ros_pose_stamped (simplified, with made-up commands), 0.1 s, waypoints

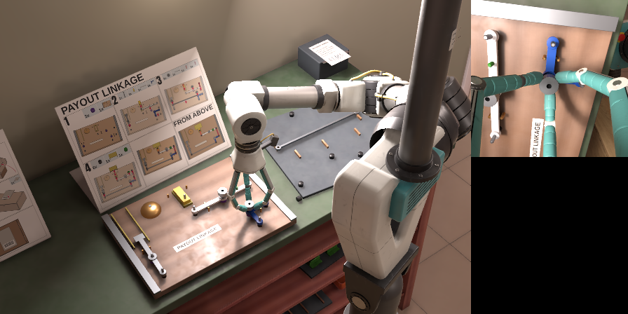R 424 -105 60, 0 0 -100, -76 65 0, 19, tips 0 -15 199, 13 7 199, -14 9 199. Base. Camera -371 800 1395, 49 -53 -70, -76 -65 -4
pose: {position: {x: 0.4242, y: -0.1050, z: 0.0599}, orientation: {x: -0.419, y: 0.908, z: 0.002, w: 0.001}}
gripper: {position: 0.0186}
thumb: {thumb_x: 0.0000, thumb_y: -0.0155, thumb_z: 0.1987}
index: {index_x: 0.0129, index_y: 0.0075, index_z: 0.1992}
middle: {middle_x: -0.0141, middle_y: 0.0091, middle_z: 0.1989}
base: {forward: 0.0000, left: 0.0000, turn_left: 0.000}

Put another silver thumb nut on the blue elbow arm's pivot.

pose: {position: {x: 0.4231, y: -0.1033, z: 0.0598}, orientation: {x: -0.086, y: 0.996, z: 0.002, w: 0.002}}
gripper: {position: 0.0038}
thumb: {thumb_x: -0.0010, thumb_y: -0.0084, thumb_z: 0.1966}
index: {index_x: -0.0012, index_y: 0.0011, index_z: 0.1942}
middle: {middle_x: 0.0013, middle_y: 0.0007, middle_z: 0.1930}
base: {forward: 0.0000, left: -0.0006, turn_left: 0.000}
